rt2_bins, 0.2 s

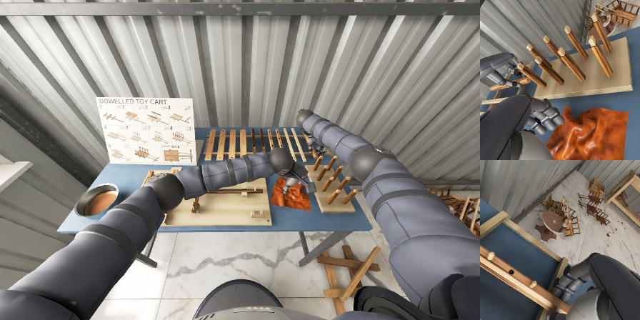R 664 -443 29, 0 0 -100, -11 -99 0, 12, tips 15 33 124, 24 60 125, 6 60 125, -10 40 64, -21 39 58. L 457 -253 61, 0 0 -100, -48 88 0, 62, tips 15 -8 125, 21 -85 125, 4 -85 125, -12 -86 122, -27 -84 111. Base. Camera 130 -9 579, 68 -8 -73, -11 -99 0

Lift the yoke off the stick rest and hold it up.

0 128 128 139 128 128 128 254 128 130 127 127 127 128 128 127 128 128 128 126 128 128 127 128 128 128 128 128 128 91 128 128 128 128 128 128 128 128 128 128 128 128 128 128 128 128 128 128
